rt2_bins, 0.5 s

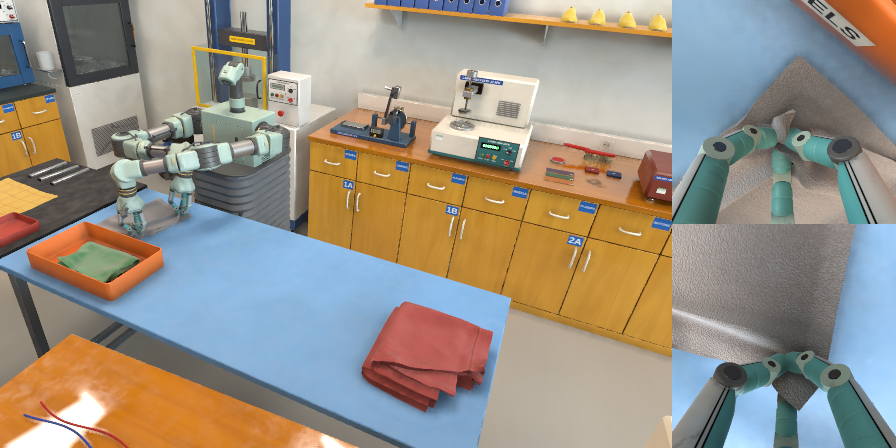R 414 -14 36, 22 -10 -97, -80 54 -24, 0, tips 0 -3 145, 5 4 147, -8 8 148. L 597 -62 24, 0 0 -100, 90 -43 0, 7, tips 0 7 145, 9 -10 146, -11 -8 146. Base. Camera 1616 1232 940, -79 -36 -50, -45 89 5

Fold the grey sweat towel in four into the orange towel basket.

0 128 128 128 128 128 128 165 128 128 128 128 128 128 128 128 128 133 131 128 128 128 128 210 128 162 144 160 110 151 96 110 151 128 128 128
